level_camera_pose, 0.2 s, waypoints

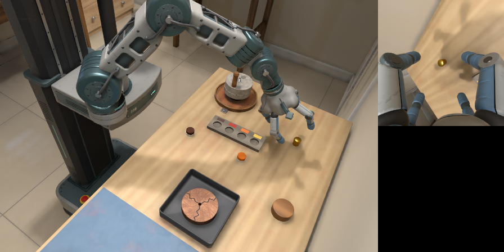R 356 680 653, 54 84 0, -69 44 57, 117, tips 0 -68 158, 68 0 158, 0 68 158, -68 0 158. Base. Camera 791, 4 74 67, 100 -5 0
R589670413554584500431544557117t500500500i500500500m500500500r500500500 B500500500

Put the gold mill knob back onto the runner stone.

R591671413549587500429541557101t500511500i488500500m500488500r512500500
